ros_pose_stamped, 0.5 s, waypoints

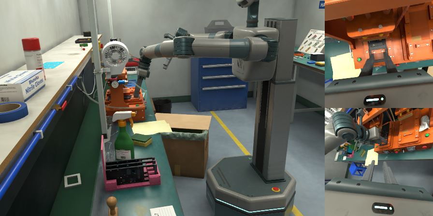R 544 -134 276, 50 56 -66, 0 -77 -64, 31. L 742 -33 128, 31 0 -95, 0 -100 0, 35. Base. Camera 774 1658 632, -10 -94 -33, -99 12 -3
right_pose: {position: {x: 0.5439, y: -0.1344, z: 0.2762}, orientation: {x: -0.908, y: 0.085, z: -0.243, w: 0.330}}
right_gripper: {position: 0.0310}
left_pose: {position: {x: 0.7418, y: -0.0335, z: 0.1284}, orientation: {x: -0.988, y: 0.002, z: -0.156, w: 0.000}}
left_gripper: {position: 0.0354}
base: {forward: 0.0000, left: 0.0000, turn_left: 0.000}

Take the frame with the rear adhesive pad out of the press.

right_pose: {position: {x: 0.5436, y: -0.1354, z: 0.2762}, orientation: {x: -0.908, y: 0.085, z: -0.246, w: 0.329}}
left_pose: {position: {x: 0.7415, y: -0.0339, z: 0.1285}, orientation: {x: -0.987, y: -0.003, z: -0.159, w: 0.003}}
left_gripper: {position: 0.0423}
base: {forward: -0.0002, left: 0.0000, turn_left: 0.000}
